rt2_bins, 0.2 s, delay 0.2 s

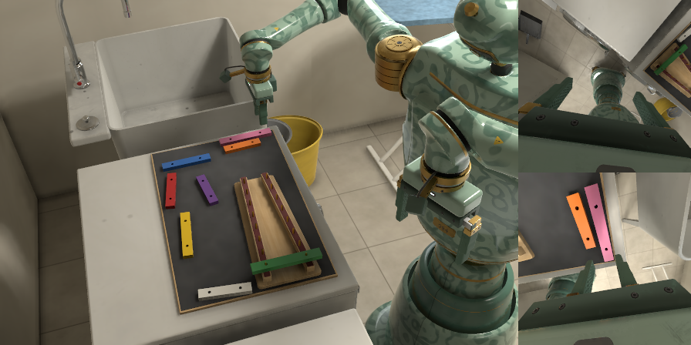R 227 -566 81, 0 1 -100, -38 -92 -1, 38. L 415 133 328, 0 0 -100, 0 -100 0, 110. Base. Camera 996 492 1056, -43 -61 -67, -78 62 -6

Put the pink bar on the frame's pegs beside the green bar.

0 128 128 128 128 128 128 167 128 128 128 128 128 128 0 128 128 128
